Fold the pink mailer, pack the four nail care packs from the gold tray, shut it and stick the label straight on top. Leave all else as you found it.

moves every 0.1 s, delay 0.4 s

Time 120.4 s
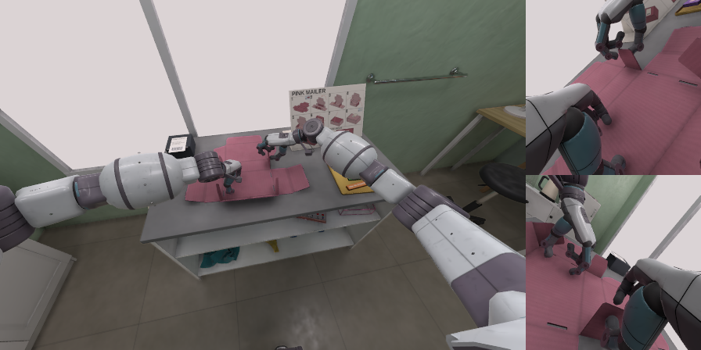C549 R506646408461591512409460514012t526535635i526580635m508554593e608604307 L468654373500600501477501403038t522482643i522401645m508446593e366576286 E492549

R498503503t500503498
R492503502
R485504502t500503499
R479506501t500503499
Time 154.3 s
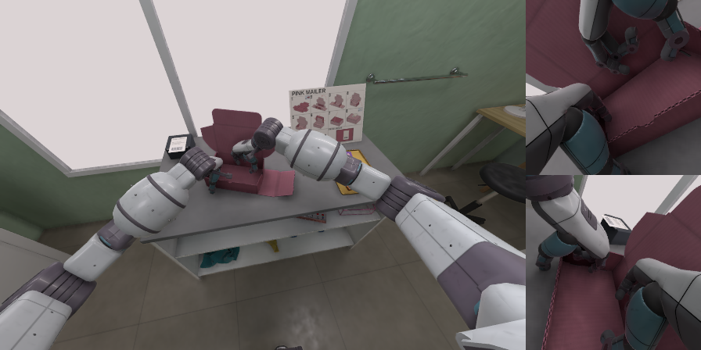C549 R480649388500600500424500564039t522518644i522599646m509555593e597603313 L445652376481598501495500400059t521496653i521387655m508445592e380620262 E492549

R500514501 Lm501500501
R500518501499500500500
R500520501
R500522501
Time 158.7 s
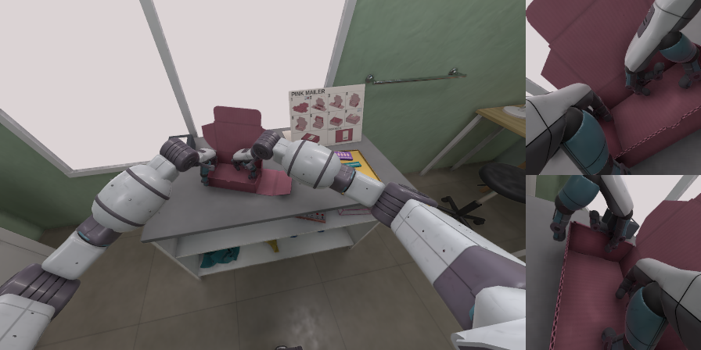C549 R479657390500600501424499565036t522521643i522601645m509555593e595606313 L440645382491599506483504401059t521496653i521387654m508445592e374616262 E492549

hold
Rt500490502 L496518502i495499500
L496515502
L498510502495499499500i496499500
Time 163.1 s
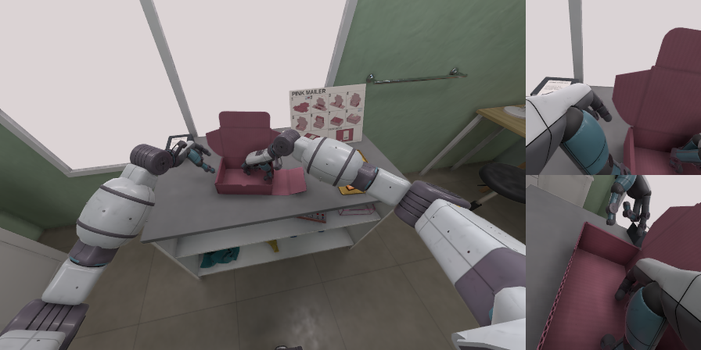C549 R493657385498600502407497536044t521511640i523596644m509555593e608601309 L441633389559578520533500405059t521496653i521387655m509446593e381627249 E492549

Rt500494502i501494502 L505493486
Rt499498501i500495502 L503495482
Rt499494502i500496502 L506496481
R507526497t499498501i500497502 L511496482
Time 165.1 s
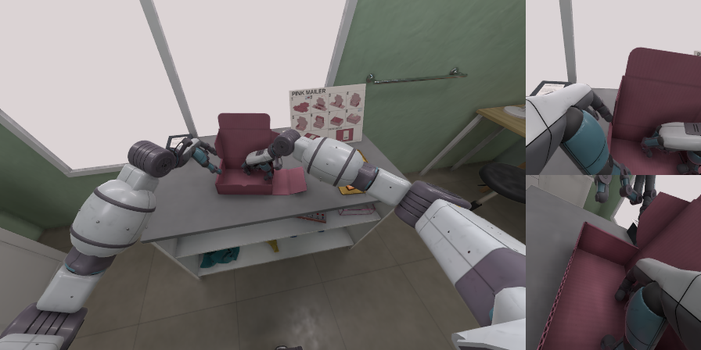C549 R493657385497600502407497536044t521510640i523596645m509555593e609601309 L452621374558579520532501405058t521496653i523389655m509446593e380629245 E492549

Rt500491502i499507504
Rt500495501
Ri499508503
Ri499509503 L499503505
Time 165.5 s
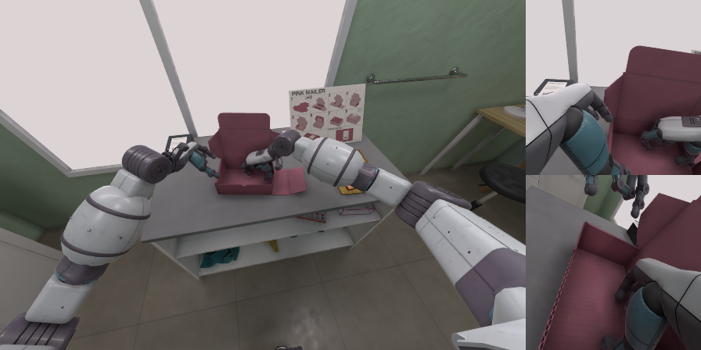C549 R493657385497600502407496536044t521511640i522597645m509555593e609601309 L451621370558579520532501405058t521496653i523389655m509446593e378629242 E492549

hold
Ri499509503
Ri499510503
hold
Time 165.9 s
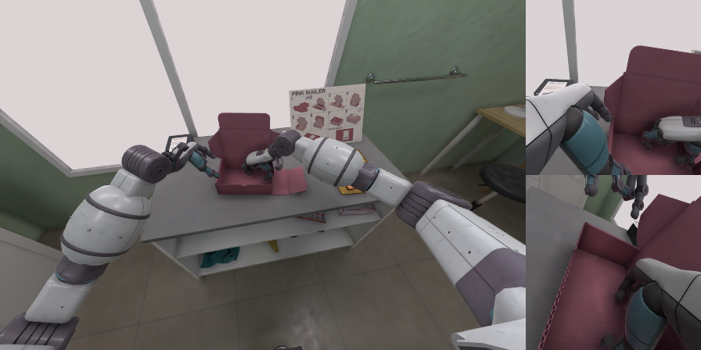C549 R493657385496600502407496536044t521511640i522597645m509555593e609601309 L451621371558579520532500405059t521496653i521388655m509446593e378629242 E492549

R504525499t501494501 L500504504500501501500
R504521499i499511503 L502505503499503502500
R503515499e499497503 L504505502499506504500
R503505499 L507506502499510507500
R502493499498501497500 L509508500499513509500
R500477499499503498500t500506502i499507501 L510507499499514509500
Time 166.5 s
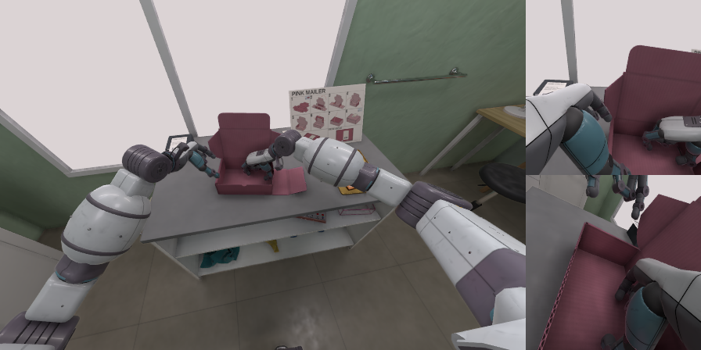C549 R494657385496600502407496535044t521511640i522598645m509555593e609601309 L451622371558579519530501405059t521496653i521388655m509446593e378628242 E492549

R500462498500506500500t500510503i500497499 L510506498499515510500
R504458496500508501500t500510502i501492498 L510506496500515510500
R509464494499511502500t500506501i501492498 L511507496500515510500
R517476495498513503500 L511508498499515510500
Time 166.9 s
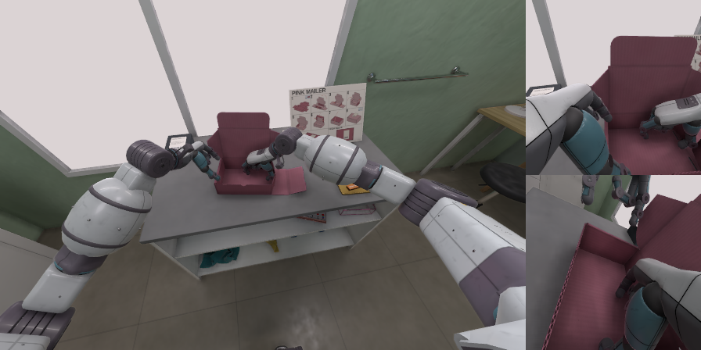C549 R495654383498600500407498537054t522506641i521607648m509555593e610598308 L454624369551586509515502401059t521496653i521388655m509446593e375624245 E492549

R525489494497515504500t499501500i500498499 L511508501499514510500
R530497493496516505500t500501500 L512507504501515509500
R532500492496516505500e530497476 L512505507502515508500
R533500492496517505500t501500500e530495475 L511504509503515508500
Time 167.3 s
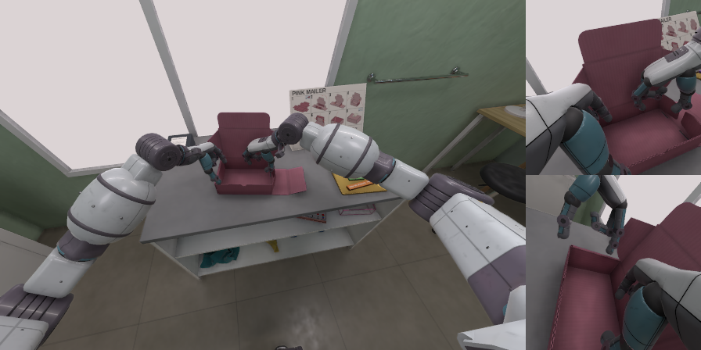C549 R497636381496600501413496549040t522517644i522600646m509555593e615594308 L458627368538593499492502400059t521496653i521388655m509446593e374619252 E492549

R532501492496517505500 L511504511503516508500
R530502493495516506500 L511505511503516507500
R528502494495515507500 L511506512503515507500
R525503495494514509500 L511506512504515508500
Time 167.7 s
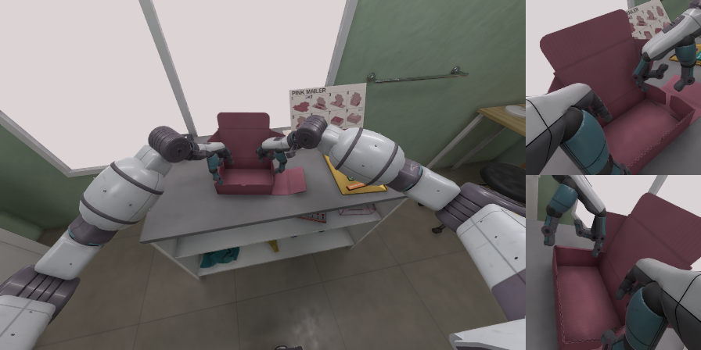C549 R509634378488599498428493569038t522518644i522598645m509555593e627593299 L462629370524597494470501405059t521496653i521388655m509446593e375615260 E492549

R522504496494513510500 L511507512504515507500
R521505496494512511500 L510513513504515506500
R521504496494512511500 L509521513504513505500
R521505496494513511500 L507531509503509503500
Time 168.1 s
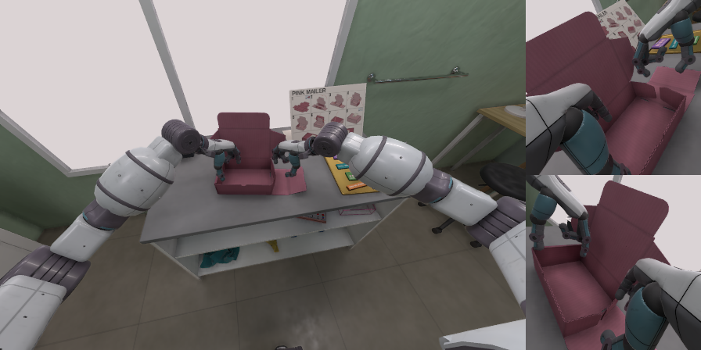C549 R522634375478597495447492585038t522518644i522598645m509555593e638591288 L466631375511599495448501415059t521496653i521388655m509446593e378612269 E492549

R521505496494513511500 L503538504502505502500
R521505494495513511500e517491477 L501537501
R522506492496513511500 L501529500
R525509488498514511500 L500522499
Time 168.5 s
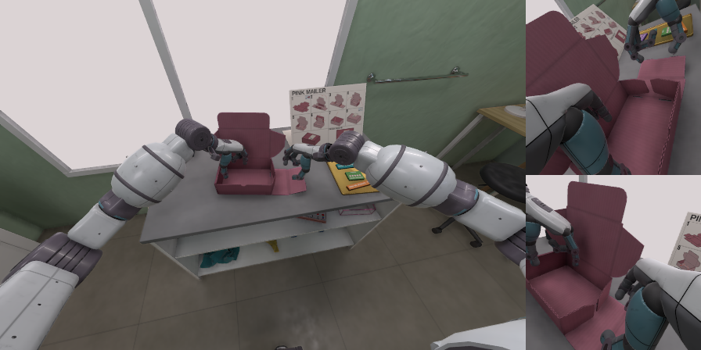C549 R530635373461592492466493594038t522518644i522598645m509555593e646590278 L470638380501600499431500427059t521496653i521388655m509446593e382610276 E492549

R526511486499515511500 L500516499
R526510485499514511500 L499516499i500499500
R523510487499513509500 L499520500
R517509491500510507500 L499522500
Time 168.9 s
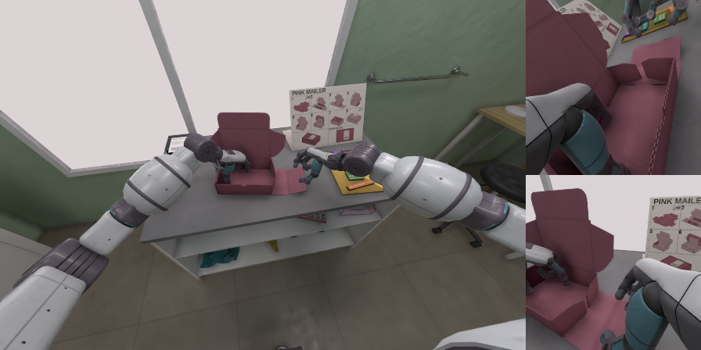C549 R539637370445583495486496599038t522518644i522598645m509555593e654587267 L471652381500600500429500430059t521496653i521388655m509446593e385614274 E492549

R510507496500506505500 L498524499
R504504501500503502500 Lt501499501i501497500
hold
R499502503 Lt502498501
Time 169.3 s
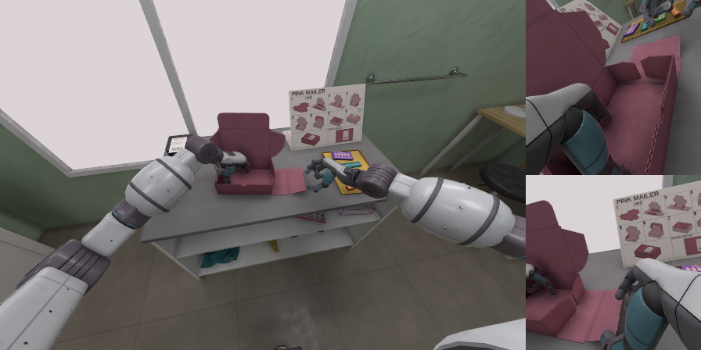C549 R549640365433574507507496600038t522518644i522598645m509555593e660584254 L471653383500600501429501429059t521498653i521389655m509446593e386615275 E492549

Li501497499
R500502503499500500500t499498504i499502504 Li501496499
R501506504498500501500t499496508i499503509
R503511505497500503500t499493508i499508508
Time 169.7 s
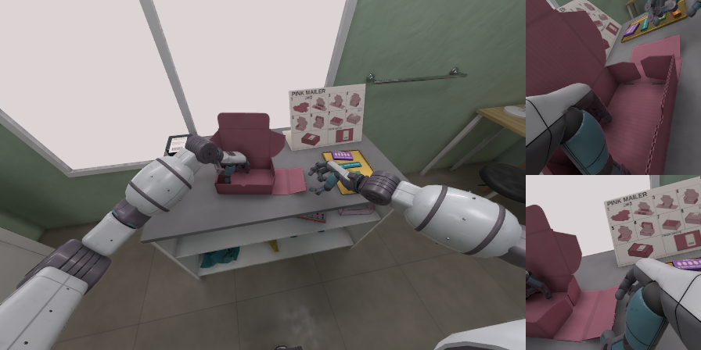C549 R551641364431572511511496599038t522518644i522598645m509555593e661585249 L471653383500600501429501429059t521497653i521389655m509446593e386615275 E492549

R505516506496500504500t498491505i501506504
R505519506495500505500t500491502i501509501
R501519505494500505500 Li501496501
R497518505494500504500t503496500e497501510
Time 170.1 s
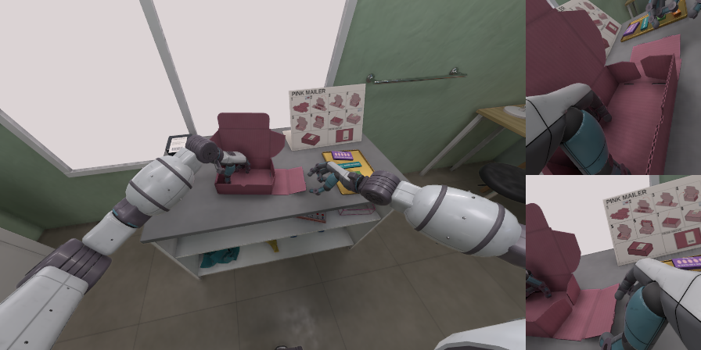C549 R551643364430571509511498599044t522514649i521602652m509555593e661585249 L471653383500600500429500429059t521497653i521388654m509446593e386615275 E492549

R492516505494500503500t500498500e495505510
R486513504495500503500e493510509
R480508504e490516507
R476504504498500500500e488521505
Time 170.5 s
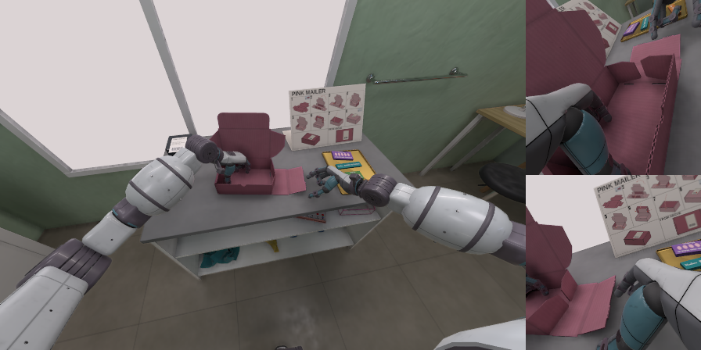C549 R552650365425566504511506599058t521505653i522612654m509555593e661584251 L471653383500600501429500429059t521497653i521388654m509446593e386615275 E492549

R474502504499499500500i499500500
R474502502500499500500 Lt502498500
R477497502504499499500 Li501495499
R481493502508500499500
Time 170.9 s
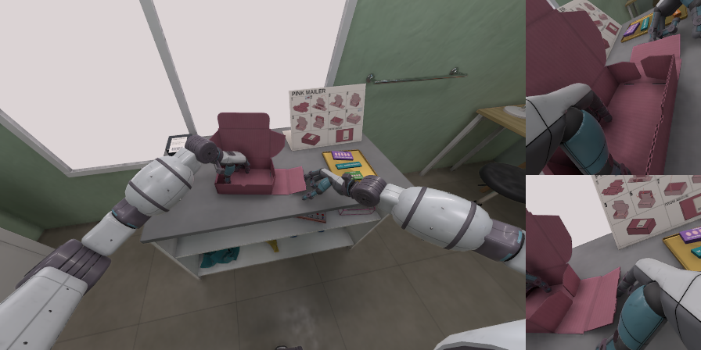C549 R546653365423564501510511599060t521503653i522612654m509555593e658588255 L471653383500600501429501429059t521497653i522388655m509446593e386615275 E492549

R485489501512501499500 Li500494499
R486485500515502498500i501500501
R482484500515503498500i502500501
R479485501515505498500 Lt502498501
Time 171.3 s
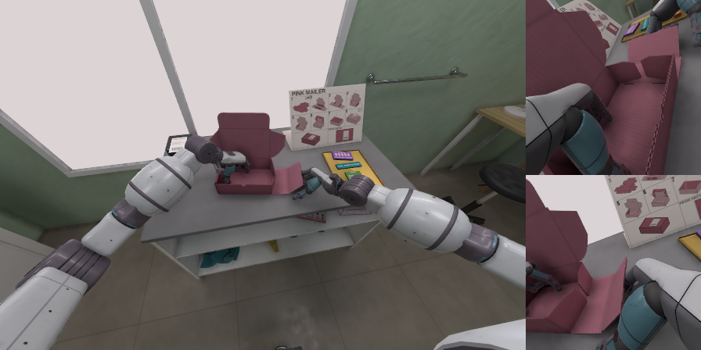C549 R536652365423564502509508599060t521503653i521613654m509555593e653597256 L471653383500600501429501429059t521497653i522388655m509446593e386615274 E492549

R477488502514506498500
R475491502513507498500i502499500
R474493503512508498500
R474495503511509498500
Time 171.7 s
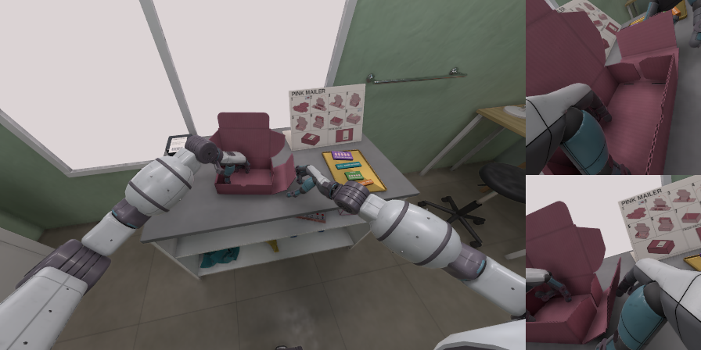C549 R528644365426564521514483598060t521503653i521613655m509555593e643615245 L471653383500600501429501430059t521497653i521388654m509446593e386615275 E492549

R474497504509510498500i501499500e440544477
R477500505507509498500
R484501507504506499500
R491502508502503499500
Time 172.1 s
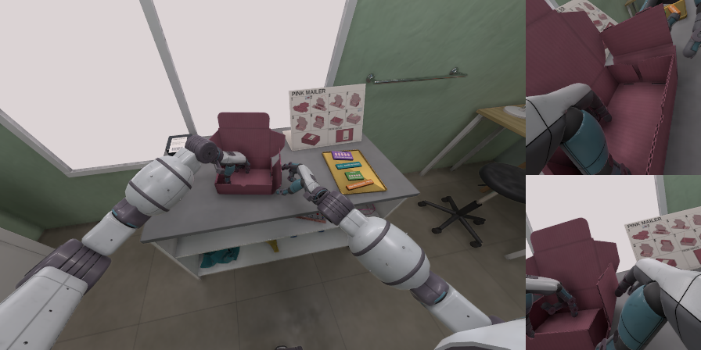C549 R519640366431561538522468592060t521503653i522612655m509555593e628631237 L471653383500600501429500430059t521497653i521388654m509446593e386615275 E492549

R496502507i500501500
Li501494500
Rt502501501
Rt502502501
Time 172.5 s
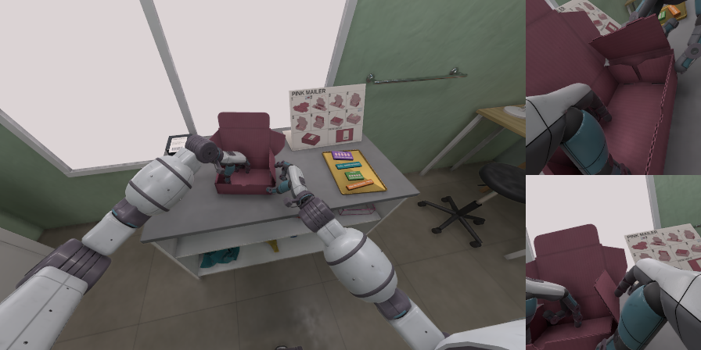C549 R511639368438559551531459585060t520503653i522611655m509555593e605646230 L471653383500600501429500430059t521496653i521388654m509446593e386615275 E492549

Ri499501500
R497503505501496500500
R496502506502492501500t502503500i499502500 L499525499
R495502507503487501500t501502500i500499500 L498525499
R494502507502484501500t501506501i501494501m500500498 L498526499
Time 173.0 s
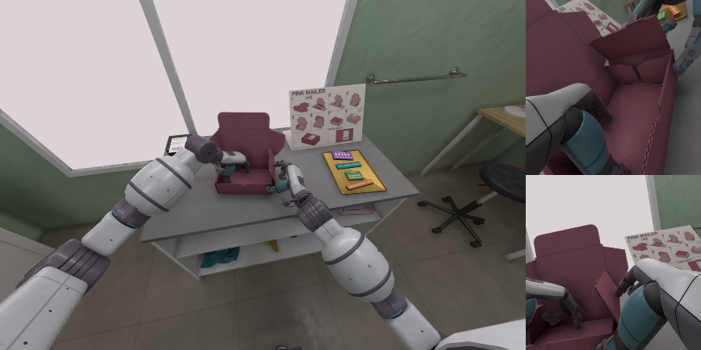C549 R511638368438559552531458585061t521502653i522612655m509555593e605647230 L471653383500600501429500429059t521496653i521388655m509446593e386615275 E492549

R493502508500482501500m500499496 Lt502500501
R492505508499482502500i501494500
R492508508497482503500m500500496
R492511508495483502500t502506500m500500496 Lt502500500i500494499
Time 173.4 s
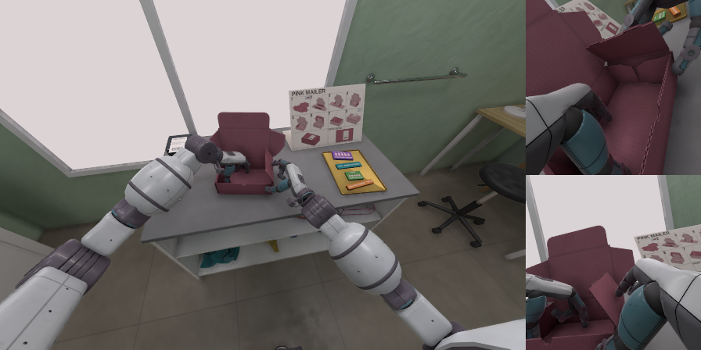C549 R509638368431557545520455587061t521502653i521612655m509555593e613642235 L471653383500600501429500429058t521496653i522387655m509446593e386615275 E492549

R493513508494487498500t501506500i501496500 Lt502501500
R495515507494492494500t500508500i500494500m500500496
R496513506495498489500t499505500i500496500m500500496e508475528
R496510505495503485500t498503500i500499500
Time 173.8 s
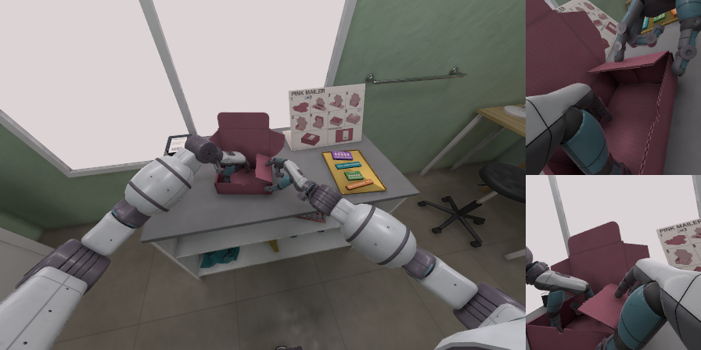C549 R506639369420555525499457590058t521503654i521609655m509554588e630626253 L470653383499600501429500429058t521496654i521387655m509446593e385615275 E492549

R497508505496505483500t497501500m500500499
R497507505496506483500i499501500m500500502 Lt502502500
R497506506495507483500t497500500i499502500m500500503
R497505505495506483500t497500500m500500504
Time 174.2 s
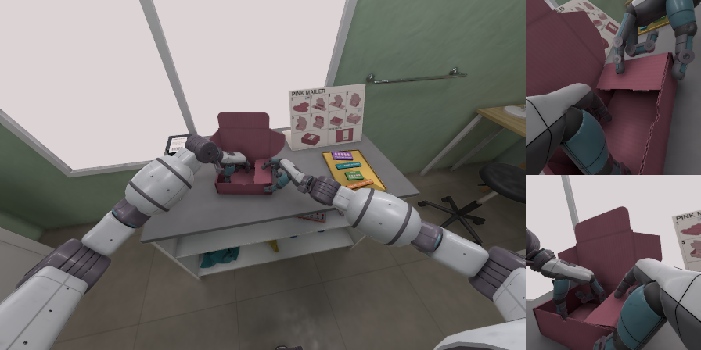C549 R504642370425565514487465593054t525506653i522607655m509554583e638610268 L471653383500600501429500430058t521496654i521387655m509446593e386615275 E492549

R497504505495506483500i499502500m500500504 Lt502503500
R497504505495506483500 Li501495500
R497503505495506483500t498501500m500500503e480498527
R498503505494506483500t499501500
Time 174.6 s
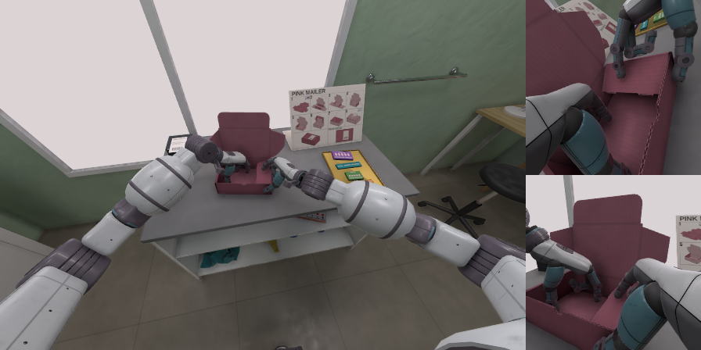C549 R504643370444581516489473596056t524504653i522608655m509554585e635609275 L471653383500600501429500430058t521496653i521387655m509446593e386615275 E492549

R499503506493507483500i499501500m500500502 Li500495499
R500504505493508483500t500501500
R500504505493508483500m500500501 Lt501503500
R501503504492507483500m500500501
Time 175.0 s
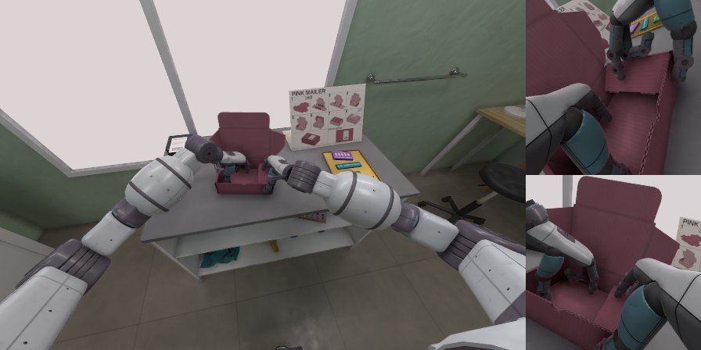C549 R503644371466593515491481598058t521503653i522609655m509554589e628609285 L471653383500600501429500430058t522496653i522387655m509446593e386615275 E492549

R503502503492506483500 Lt501503500
R504503502493506485500
R504503502495504488500i498501500 Lt501503500
R503502502496503491500t500499500i498502500m500500502
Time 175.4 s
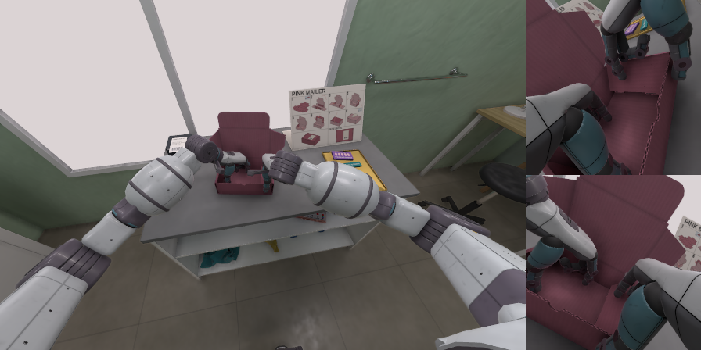C549 R504644371493599507499493600058t521503653i523610655m509554591e614610298 L471653383500600501429500430059t522496653i522387654m509446593e386615275 E492549

R502502502
Lt501503500
Ri497500499
hold
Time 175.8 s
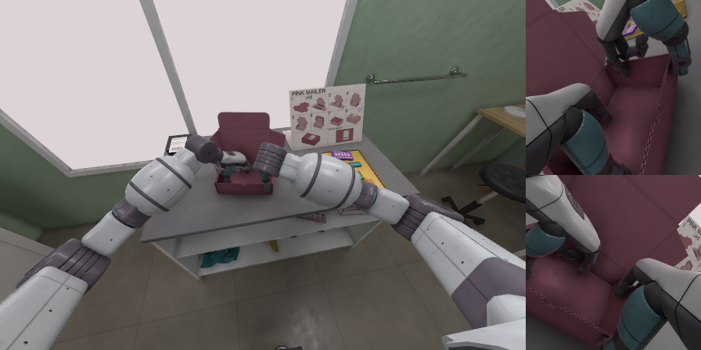C549 R506644370511599500504500600059t521504653i523612655m509554591e606608305 L471653382500600501429500430059t522497653i522388654m509446593e386615275 E492549

hold
R503503503t500501500e502496501
R505504503i496499500
R508505503
R508506502
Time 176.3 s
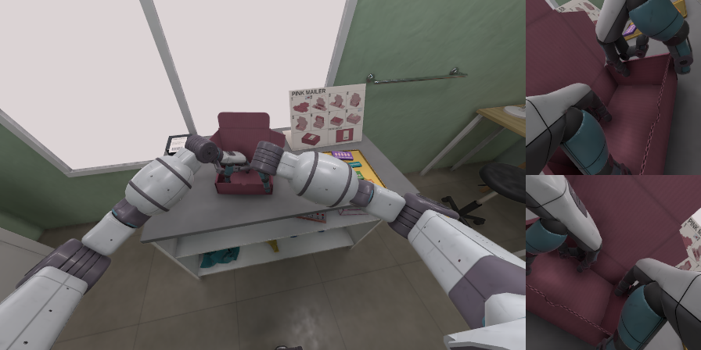C549 R506644370512599499504500600060t521503653i523613655m509554593e605608305 L471653382500600501429500430059t522496653i522387654m509446593e386615275 E492549

R508508502
R508510503i494499499 Lt500504500i499496500
R506512503
R504513503i494498499 Li499500500
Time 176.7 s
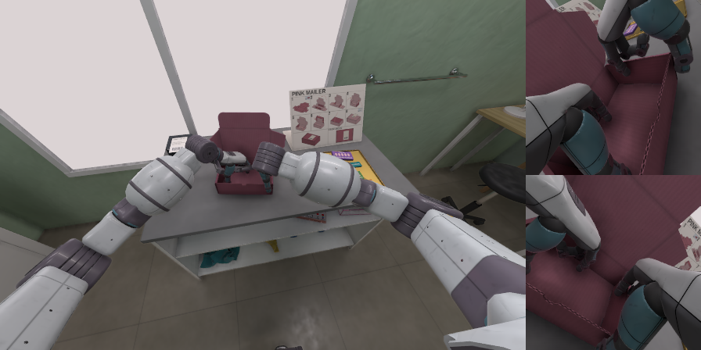C549 R507644370512599500503500600060t521503653i523613655m509554593e607607305 L471653383500600500429500430059t522496653i522387654m509446593e386615275 E492549

R503513503 Li499503500
R503514503 Lt498498500i499505501
R503516503i495498500m500501500 Lt498496501i500507502
R502518502 Lt499493501i500509502
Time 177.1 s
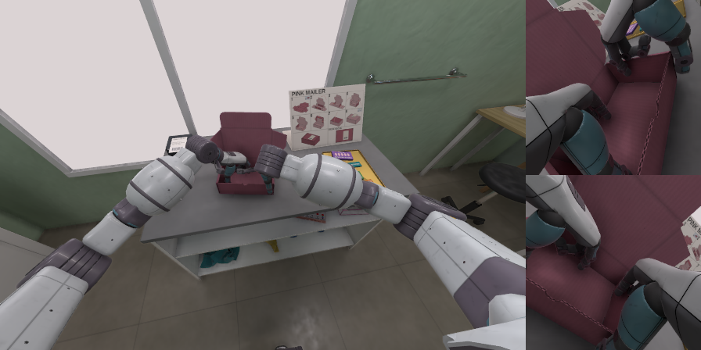C549 R508646370512599501503499600060t521503653i522613654m509554593e608608304 L471653382500600500429500430067t523501653i521381654m509446593e386615275 E492549

R502520502i495500499 Lt499492501i500511501
R503521502496502499500m499500501 Lt499491501i500512501
Ri495501499 Lt499490501i500514501
Ri495502499m499500502 Lt499488501i500515502
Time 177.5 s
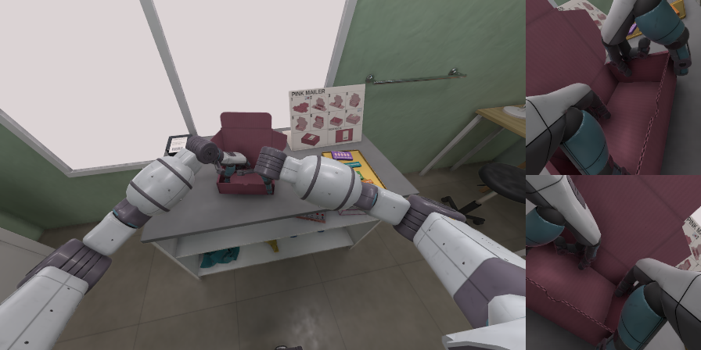C549 R508647371512599502503497600059t521503653i521611655m509554592e608608304 L471653383500600500429500430069t522503653i521380654m509446593e386615275 E492549

Lt500487501i501517502
Lt500486501i501518502
Ri495502499 Lt500485502i502518502
Ri495503499 Lt500484502i502518502
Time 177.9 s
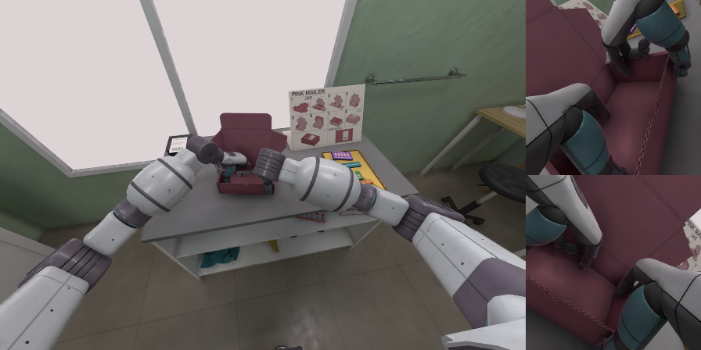C549 R508647371513599503504496600059t521504653i522611655m509555592e608609304 L471653383500600500429500430069t521503652i521380653m509446593e386615276 E492549

R503519502m499499502 Lt500483501i502518501
R502516502495501501500 Li501518501
R502512502495501502500 Lt499482501
R501506502495501503500i495503499 Lt500481501
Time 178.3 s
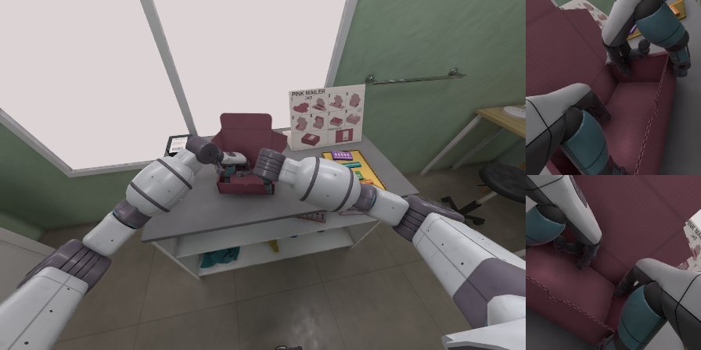C549 R508647371513599503504496600059t521504653i521611655m509555592e608609304 L471653383500600501429501430066t521502653i521385654m509446593e386616275 E492549

R500499502496501504500 Lt500481501
R498491502498501504500e504495502 Lt500481501
R498482502499501505500i497501500 Li501508501
R499478503500503508500i498501500m500500499 Li501506501
R502480506500504511500i501499500 Lt499484500i501504501
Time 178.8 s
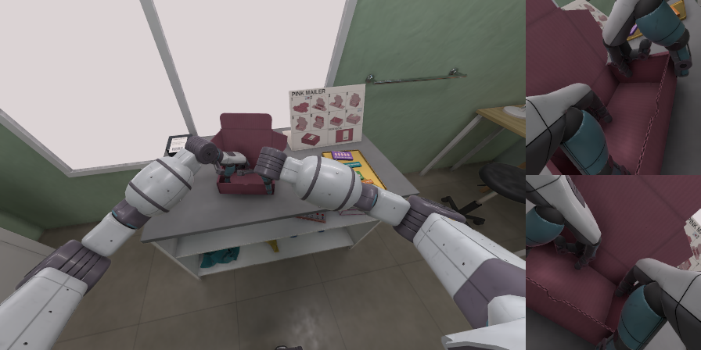C549 R508647370511599501504498600059t521504653i520613654m508554594e608609303 L471653382501600501429501430060t521500653i521391655m509446593e386615275 E492549

R506484508500505514500i502498500 Lt500486500i501503500
R511489510501506516500i502498500 Lt501488500i501501500
R515496510501507516500 Lt501489500i500501500
R517502511501507516500e526501476 Lt501490500i500500501
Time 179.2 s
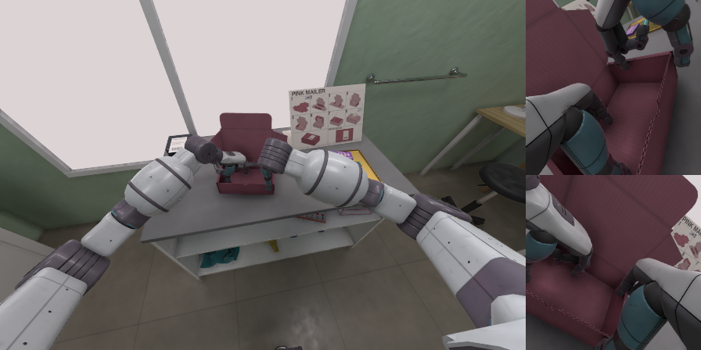C549 R507638370500600501506499600060t521504653i519615654m508554594e611607302 L471652382501600501429501430053t521494653i522395655m509446593e386615275 E492549

R518504512502507516500 Lt501491500i500499500
R518504514503507516500 Lt501492501i500497500
R518506515503508515500 Lt501493501i499496500
R517506517504508515500 Lt501494501i499496500
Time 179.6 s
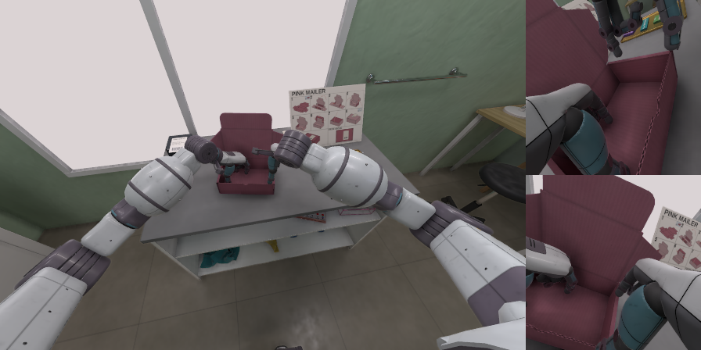C549 R511632372480598503514500599059t521504653i521613654m508554593e618608296 L471653382500600501429501430052t521492653i522393655m509446593e386615275 E492549

R516506518504508514500 Lt502495501i500494500
R515507518504508513500 Lt502496501i500493500
R511506515503506510500e507504485 Lt502497501i500492500
R507505510502504506500e505502491 Lt502498500i499491499
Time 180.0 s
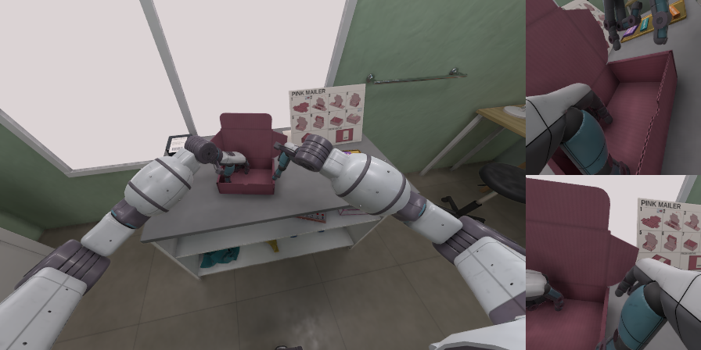C549 R518633378457589511526501597059t521504653i521613654m508554593e630609282 L471653382500600501429501430052t520492653i522393655m509446593e385615275 E492549

R503504507 Lt502499500i499489498
Lt502500500i499488498
R499504504500500500500 L499526500499499500500t502501500i499488498
Lt502502500i499493499
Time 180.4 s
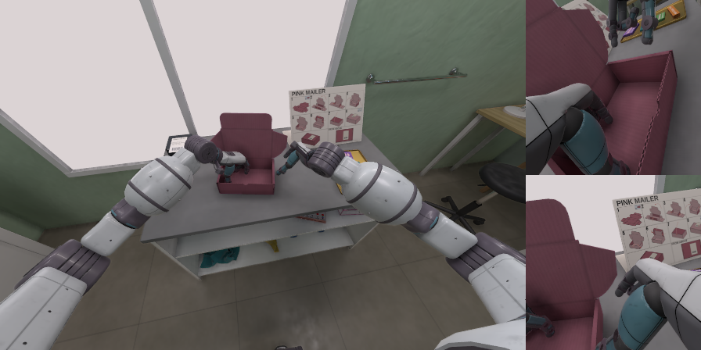C549 R523633383444581520535501594059t521504653i521613654m508554593e632611277 L471652382500600501429501430051t521492654i522393656m509446593e385615275 E492549

Lt502502501i500496500
Li500498500
Lt502502501i500499500
R498503504 Lt503503500i501500500
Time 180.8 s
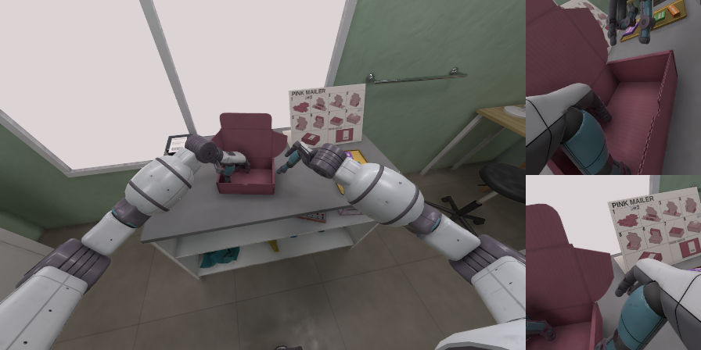C549 R524633384443579522536501593059t521504653i521613654m508554593e633611275 L471653382499600500429499430057t521493653i521384654m509446593e386615275 E492549

Li501501500
L497525498t503504500i501502501
hold
Lt503504500i501503501
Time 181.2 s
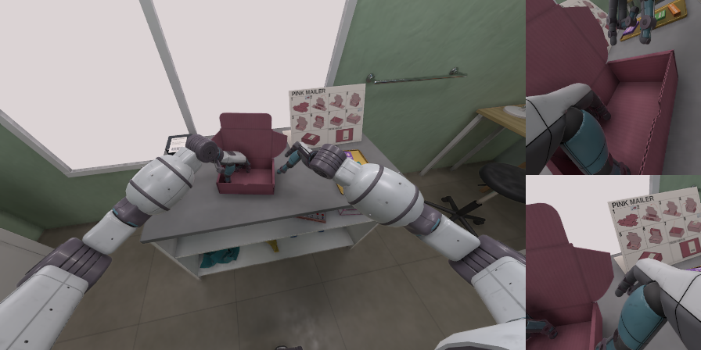C549 R524633384443579522536500593059t521504653i521613654m508554593e633611275 L471653382499600499429499429058t521494654i521383654m509446593e386615275 E492549

Li501504501
R498502506 Lt503505501
R497502512 Li501505501
R495500517
R493497520 Lt503505500i501506501
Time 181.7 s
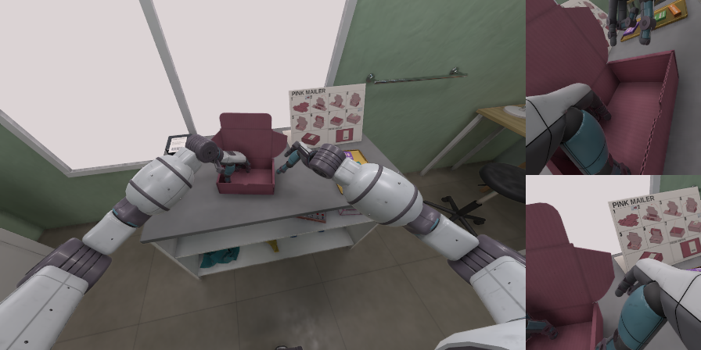C549 R523633384443579522536500593059t521504653i521613654m508554593e632612275 L471653383500600500429500429059t521495653i521384654m509446593e386615275 E492549

R490492515 Lt503505499
R488488506 Lt503506499
R490489495e498498505 Li500506501
R494494487 Li500507501
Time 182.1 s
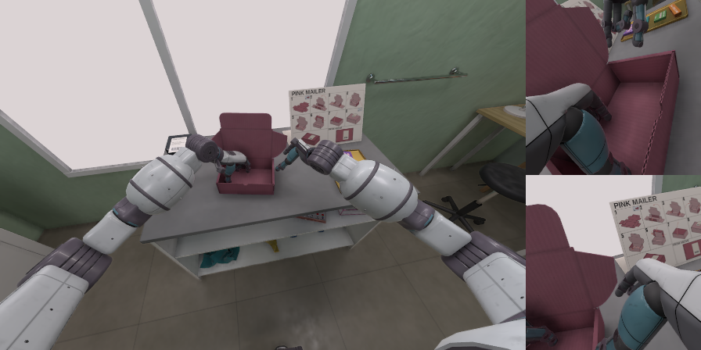C549 R522632388443579522536501593059t521504653i521613654m508554593e630612278 L471653383499600500429499429059t521495654i521385655m509446593e386615275 E492549

R495497483
R494498481i501499500 Li501507500
R490498482500500500500 Li501508500
R486497485i501498501
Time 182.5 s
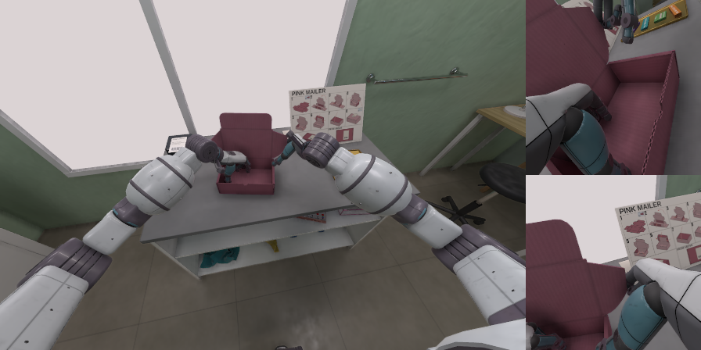C549 R518627388443579522536500593059t521504653i521613654m508554593e627612282 L471653383500600500429500429060t521496653i521385655m509446593e386615275 E492549

R482496490
R479497496i502495501e487505510
R478498502i503493501e485504512 Lt504500500e498504493
R480499506i503493501m501501500 Li501504501
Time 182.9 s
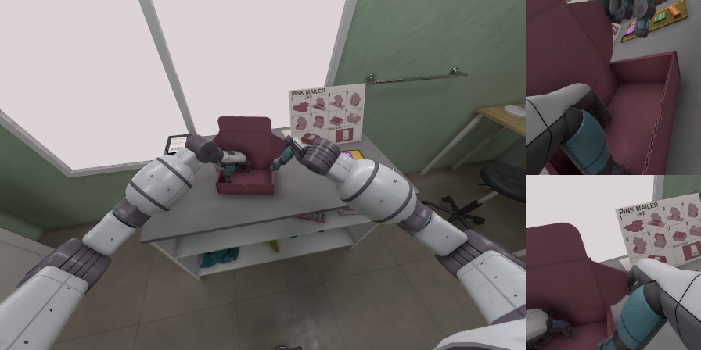C549 R515625379442579522537501593061t521504653i520616654m508554593e627614279 L471653383500600501429501430062t521500653i521389654m509446593e386615275 E492549

R483499508 Lt504498500
R487499508i503496501
R495500503 Lt503497501i500503501
R506502496 Lt503497501
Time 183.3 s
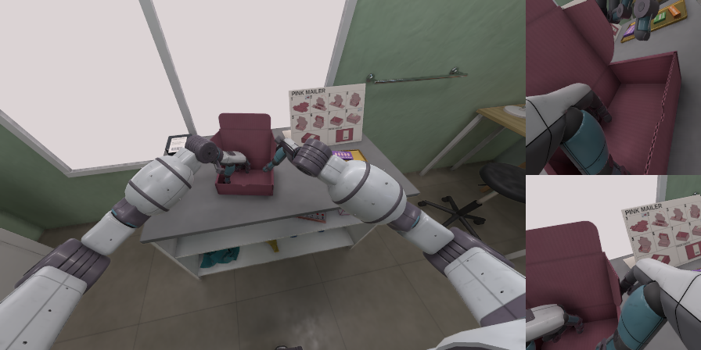C549 R508624378443579522537501593059t521504653i520614654m508554593e623616282 L471653383500600501429501430062t521501653i521389654m509446593e385615275 E492549

R513504486 Lt503496501
R514505477i501499500e522495481
R510505476e519496483 Lt503495501i500503501
R505505480e513498487
